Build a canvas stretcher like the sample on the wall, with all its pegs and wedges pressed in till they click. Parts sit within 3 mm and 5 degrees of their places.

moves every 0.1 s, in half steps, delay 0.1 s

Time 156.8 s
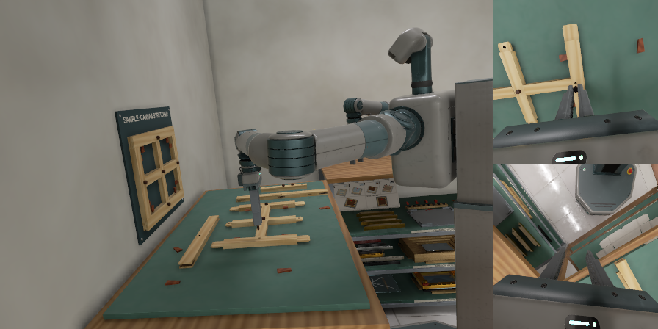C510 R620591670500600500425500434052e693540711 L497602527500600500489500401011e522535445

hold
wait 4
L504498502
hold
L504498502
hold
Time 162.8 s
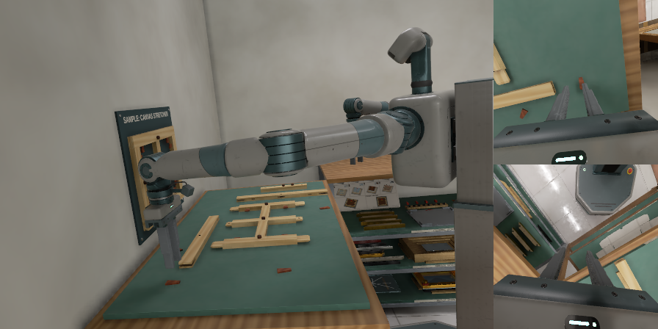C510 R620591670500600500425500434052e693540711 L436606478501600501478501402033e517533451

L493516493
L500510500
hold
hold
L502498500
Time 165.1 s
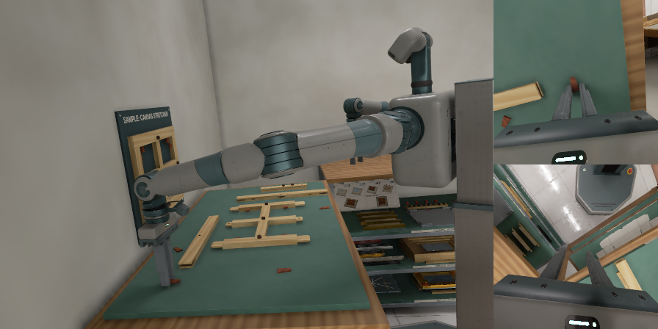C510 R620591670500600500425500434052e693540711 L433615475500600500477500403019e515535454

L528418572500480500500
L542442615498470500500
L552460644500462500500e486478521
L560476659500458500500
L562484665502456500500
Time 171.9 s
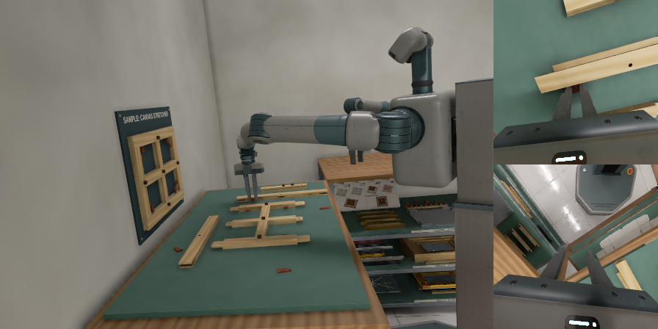C510 R621591670500600500425500434052e693540711 L493616650500600497597499478019e511528571

L502498496506502499514
hold
hold
hold
hold
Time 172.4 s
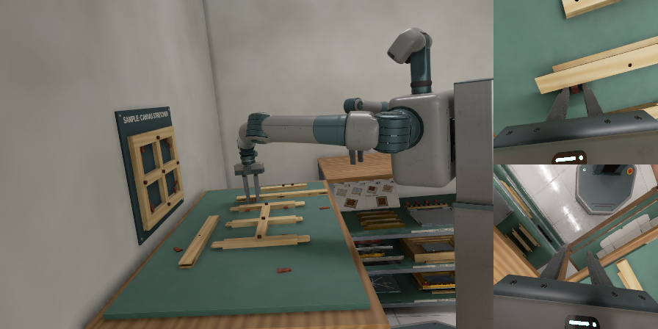C510 R621591671500600500425500434052e693540711 L493617650501600500597499477033e510528569

hold
hold
hold
R479506468500526500481 L500468498e507480507
R456512435500554500500 L500438498e506466505
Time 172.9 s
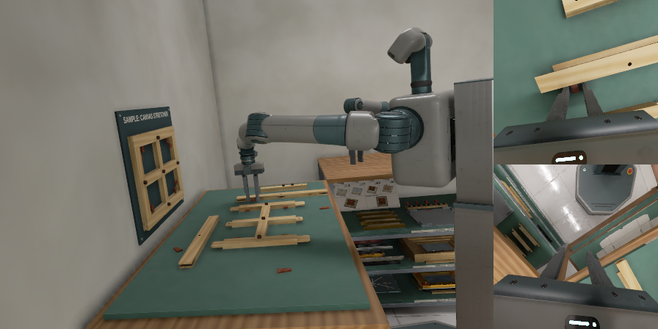C510 R620591670500600500423500437035e692540711 L493616649501600500597499477033e510527568

R434518405500580500500 L500406498
R425522392500592500500e359450494 L500394496e502470500
R420524384500598500500e348446483 L500398496e510452501
R418524383500604500500e341458473 L500414496
R418524381500606500500e334490462 L500430496
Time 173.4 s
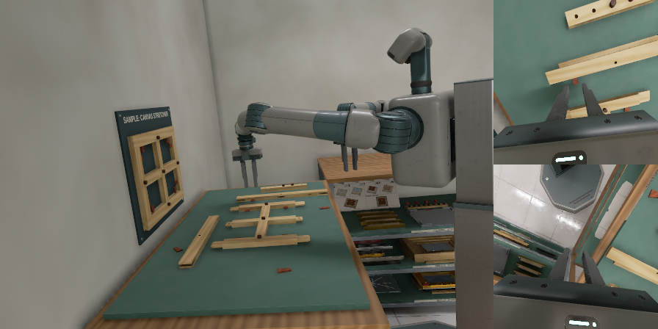C510 R606596651500600500401500487033e669535711 L493598650501600500597500477033e511519567

R415520377498608502500e335498450 L502456498
R413516375498610502500
R409512371500614502500
R406508367500616500500
R404518362498620500500
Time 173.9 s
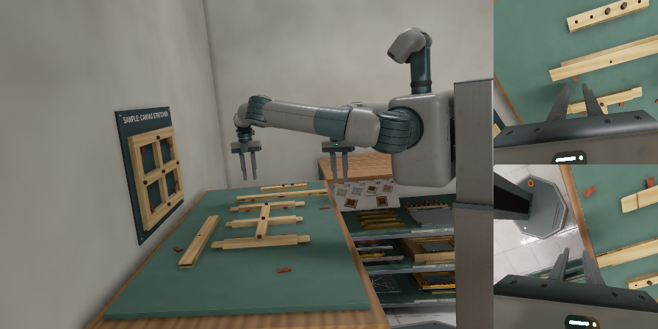C510 R586600623500600501427500568033e627533696 L493591650501600500597499477033e512513566

R404534358498624502500
R413544373498612502500
R429542396500592502500
R454536432498562502500
R477528466498534502500
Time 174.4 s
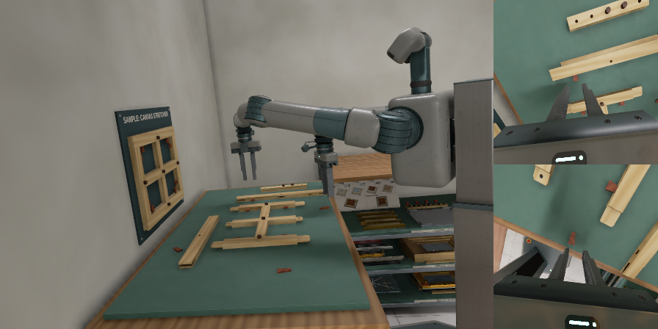C510 R569607600501600501487499599033e605536678 L493591649501600500597499477033e512513566

R493520489
R500514498
hold
hold
hold
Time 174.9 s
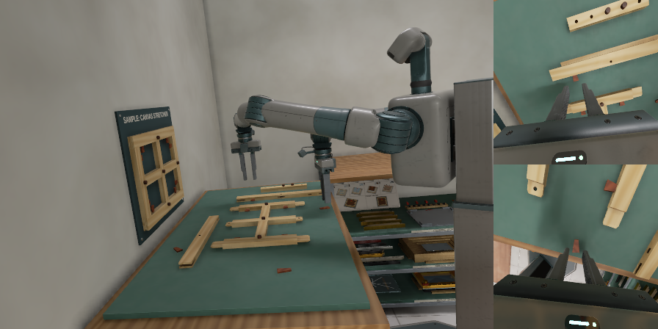C510 R567611597500600500497500600033e601540674 L493591649501600500597499477033e512513566

hold
hold
R504498502 L504498500
R506498503 L506498501
hold
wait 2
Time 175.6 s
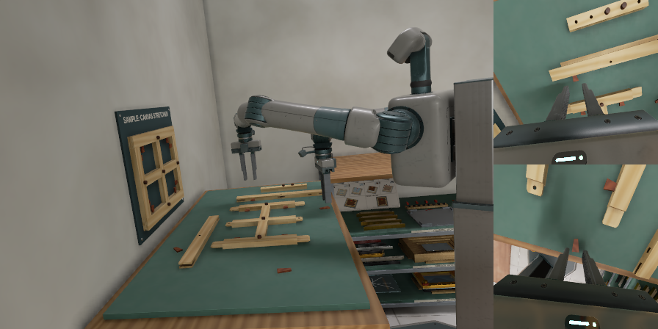C510 R568611598500600500497500600033e602540675 L493591650501600500597499477033e512513567

hold
R502522500
R500540500500502500500
R500546500
R502532500
R502518500
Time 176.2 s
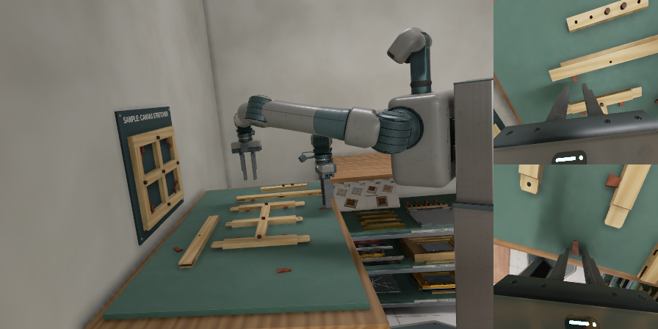C510 R567617598500600500498500600033e602543675 L493591650501600500597499477033e512513567

hold
hold
R502500500500500500467
L502498500
hold
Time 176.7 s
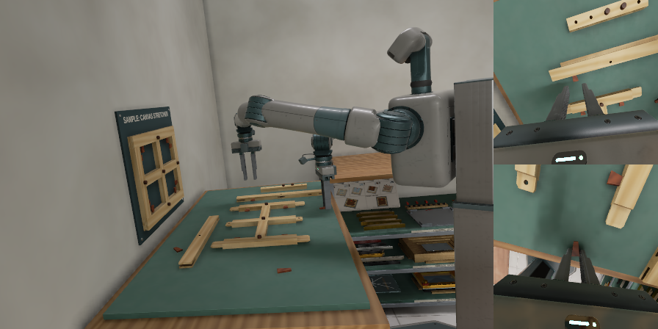C510 R567618598500600500498500600019e602545674 L493591650501600500597499477033e512513567

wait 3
R502460498e500472502
R502424502500506500500e501446506
R498416518500526500500
R493436539500552500500
R487454561500582500500
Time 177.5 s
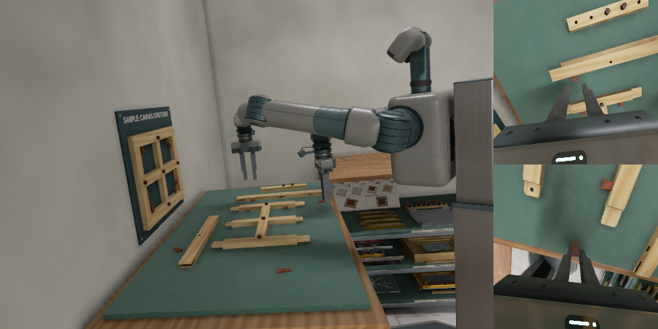C510 R567608599500600500506500600019e603537676 L493591650501600500597499477033e512513567

R481464578500604500500
R479474586500616500500
R478488590500620500500
R480506590500620500500e546502540
R478522590500622500500e543510536
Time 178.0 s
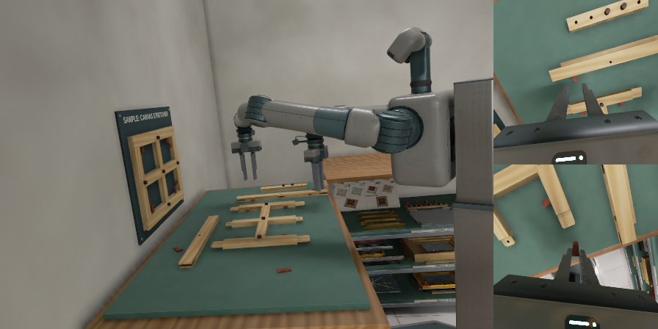C510 R563602616500600500573500569019e613534685 L493591650501600500597499477033e512513567

R478532590502622502500
R479534588502618502500
R482528576500602502500
R487524559500580500500
R493522537500550500500
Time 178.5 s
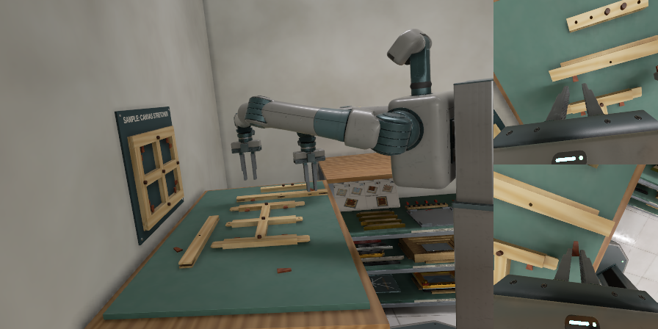C510 R558609634500600500600500493019e620538692 L493591650501600500597499477033e512514567

R497520516
R500516504
R500510500
hold
hold
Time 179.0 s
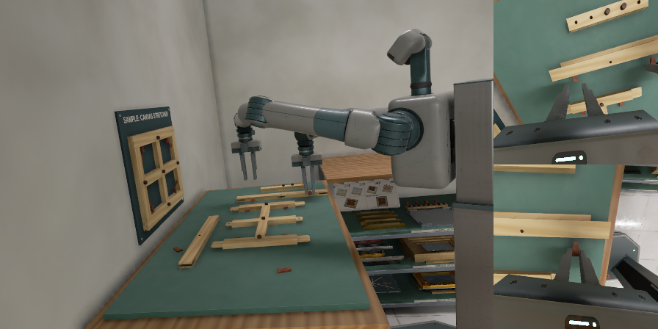C510 R557612637500600500597500477019e621540692 L493591650501600500597499477033e512514567

hold
hold
hold
R502498498
R502498496
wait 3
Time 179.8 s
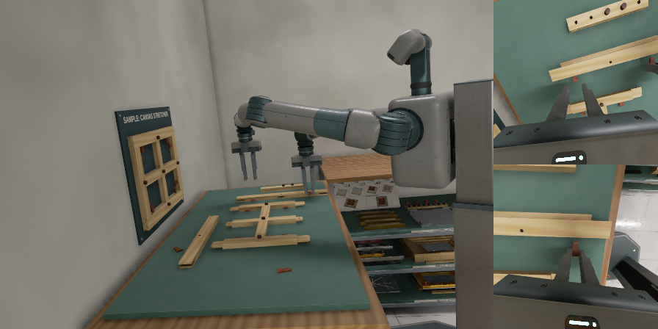C510 R557612637500600500597500478019e621540692 L493591650501600500597499477033e512514567

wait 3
R504512502500502502500
R504526506
R505526508
R503514510
R503504510
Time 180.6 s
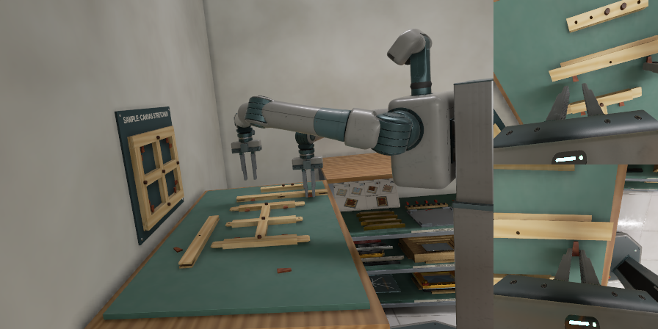C510 R557616638500600500597500477019e622542693 L493591650501600500597499477033e512514567

R503500512
R505498514
R503498514
R503498510
R503498506
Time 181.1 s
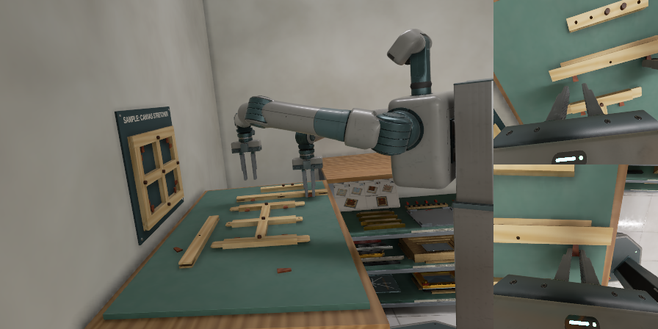C510 R558616640499600500597500477019e623542694 L493591650501600500597499477033e512514567

hold
hold
hold
R503498508
R504500518
R504502524
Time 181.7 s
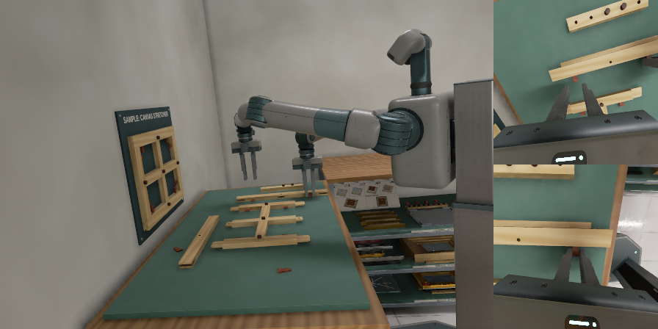C510 R558616642500600500597500477019e624542694 L493591650501600500597499477033e512514567

R504502524
R504504526
hold
R504502522506502499500
hold
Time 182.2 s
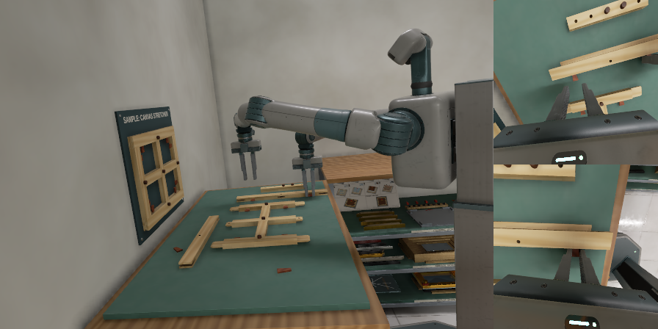C510 R558616642499600497597500478019e626543695 L493591649501600501597499477033e512514567

hold
hold
R503500508
R502498500
R502498498
R502496498504502500514
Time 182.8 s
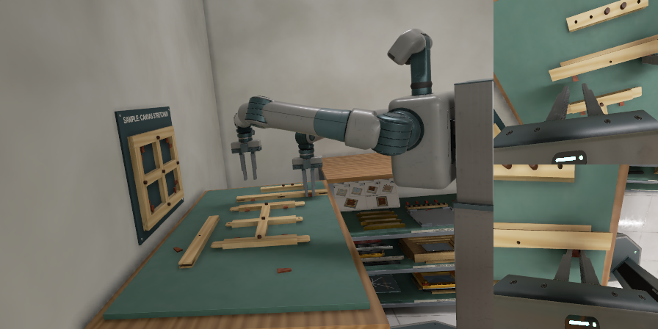C510 R558616643499600499597500477019e626543695 L493591650501600500597499477033e512514567

hold
hold
R502498498
hold
hold
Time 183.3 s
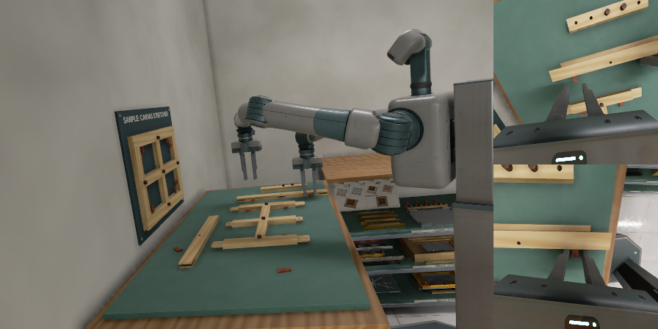C510 R558616643500600500597500476033e625542695 L493591650501600500597499477033e512514567

hold
R502464498 L510508503500524500519
R506434497 L521518508500552502500
R528422500500496500500 L531530513500584502500
R560432501500492500500e540456523 L538536517500602500500
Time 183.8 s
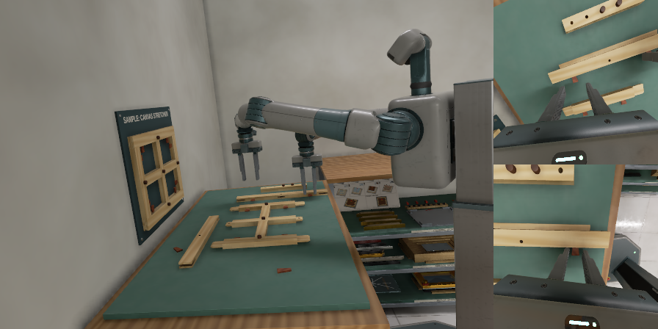C510 R558612643500600500597500476033e625540695 L494592650501600500594500466052e512514567

R595440504500488500500 L540540521500614500500
R617438506500486500500 L542542522500618500500
R631434505500484498500 L542542522500620500500
R637434504500484498500 L542542521500618500500e508536525
R639448504500482498500 L536536517500602500500e510526523
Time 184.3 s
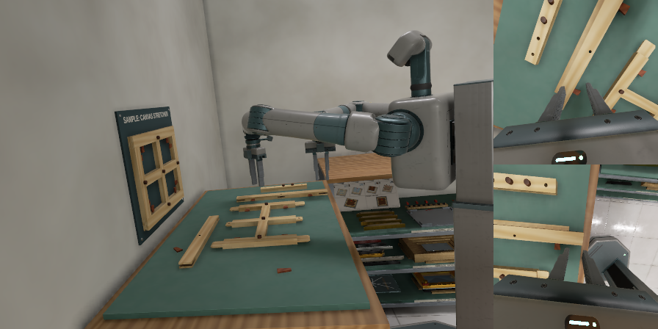C510 R576598643499600501599501484033e638531701 L502601655500600500542499409052e513522571

R635464505500484498500 L527528512502580500500e506524520
R617482504500486498500 L517524507502550500500e505520516
R591490502500488498500 L508522503e503520510
R556496499 L502516500e503516508
L500510498
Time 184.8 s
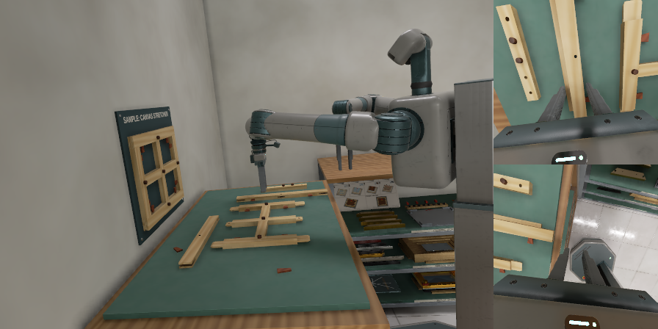C510 R601591645499600501600502495033e657526708 L507608658500600500489500401052e514526574

L500504496
hold
hold
hold
hold
hold
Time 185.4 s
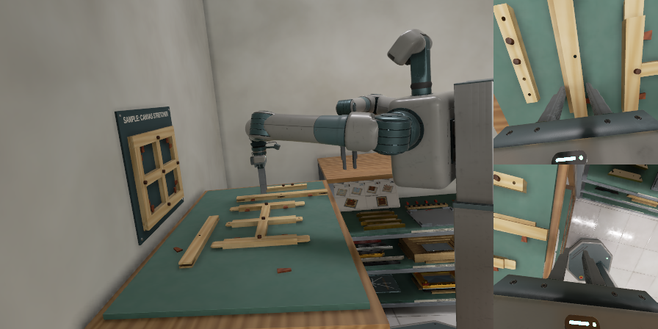C510 R605591645500600500600500497033e660526708 L507609658500600500489500401052e514527574

hold
L500498496
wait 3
R500498498 L498516496
L497532494
L497536494
L498528496
L500514496
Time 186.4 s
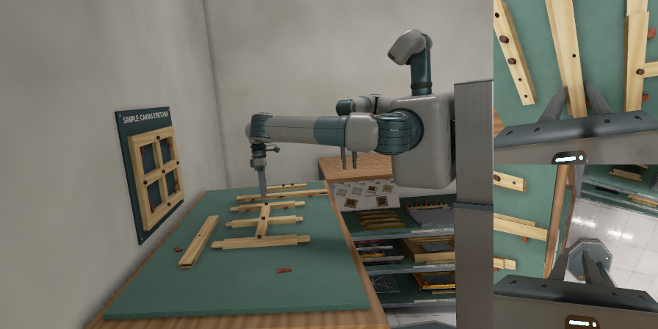C510 R605591645500600500600500497033e660526708 L507613657501600500489500401052e513529573

hold
hold
hold
L500498498500500500460
L500498498500500500460
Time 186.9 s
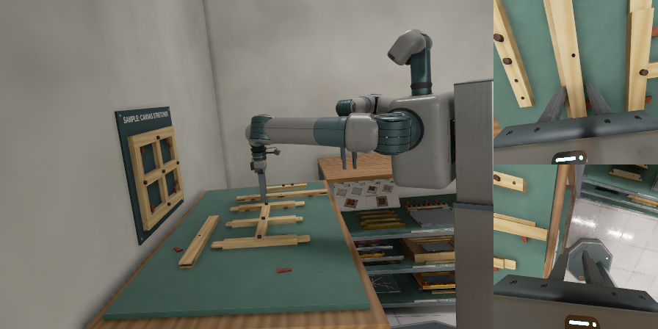C510 R605591645500600500600500497033e660526708 L506615657500600500489500401052e513530573

L502498498500500500461
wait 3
L502468498
L503440494500502500500
L520426470500518500500
L539432438500538500500
